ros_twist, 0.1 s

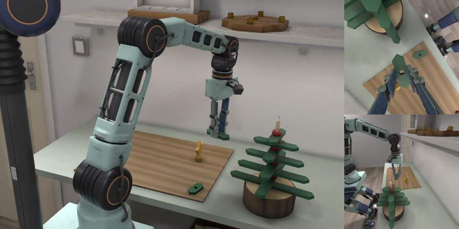R 498 -148 208, 1 1 -100, -94 35 0, 29. Base. Camera -661 -467 746, 85 36 -38, 39 -92 2

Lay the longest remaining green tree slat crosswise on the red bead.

twist: {linear: {x: -0.009, y: -0.180, z: 0.141}, angular: {x: -0.06, y: 0.02, z: 0.36}}
gripper: {position: 0.020}
cmd_vel: {linear: {x: 0.000, y: 0.000}, angular: {z: 0.00}}
